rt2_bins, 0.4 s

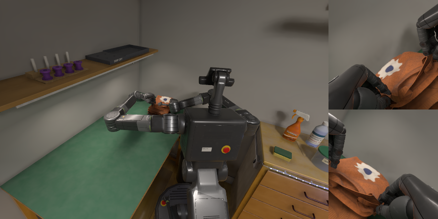R 492 146 94, 48 -3 -88, 85 -21 48, 0, tips 16 42 125, 22 54 127, 4 49 126, -13 47 122, -28 49 109. L 557 286 96, 31 -38 -87, -66 58 -48, 0, tips 15 -41 124, 22 -54 127, 1 -50 125, -12 -47 121, -28 -49 109. Base. Camera -639 358 776, 84 -12 -52, -9 -99 8

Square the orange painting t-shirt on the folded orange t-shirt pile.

0 128 128 133 128 128 128 255 128 128 128 128 128 128 128 128 128 128 128 128 128 128 128 128 128 133 128 128 128 255 128 128 128 128 128 128 128 128 128 128 128 128 128 128 128 128 128 128
